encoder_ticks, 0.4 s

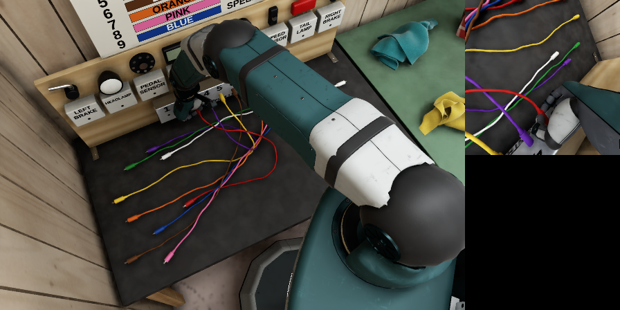R joints 31 89 58 20 -88, 563 -335 61, -16 -60 -78, 55 60 -58, 0, tips 19 36 106, 19 56 108, 6 45 63. Torso joints 935. Base. Camera 188 181 990, 21 -39 -90, -92 -39 -4
2395,3059,2705,2276,1048,0,19,36,106,19,56,108,6,45,63,935,0,0,2048

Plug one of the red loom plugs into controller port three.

2397,3072,2666,2295,1047,0,20,55,95,22,38,96,6,45,63,935,0,0,2048
